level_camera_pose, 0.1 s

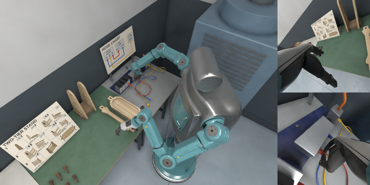R -26 1281 1152, -23 95 -22, 59 31 74, 0, tips 17 39 104, 19 62 108, 7 45 62. L -77 1029 493, 0 100 0, 99 0 14, 96, tips 15 12 123, 21 -106 124, 4 -106 125. Base. Camera 1315, 0 79 62, 100 0 0
R493820538477595478559531574000t500500500i500500500m500500500 L481757373500600500599500514096t500500500i500500500m500500500 B500500500

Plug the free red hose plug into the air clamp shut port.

R491820539477595478559531574000t504516490i504479486
